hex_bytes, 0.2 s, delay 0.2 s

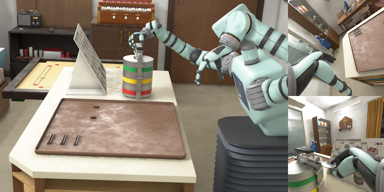R -18 440 2021, 1 58 -82, -94 -28 -21, 9, tips 12 28 104, 20 50 105, 5 49 106. L 227 372 1267, 0 100 0, 86 0 52, 81, tips 13 10 103, 18 -89 104, 3 -90 105. Base. Camera 640, 2 33 95, 100 -5 0

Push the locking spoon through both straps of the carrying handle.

8118237408157B0809B628007DE8008038248028008297FF7FC7FF8018008008000008008008008008008008008008007FF804801
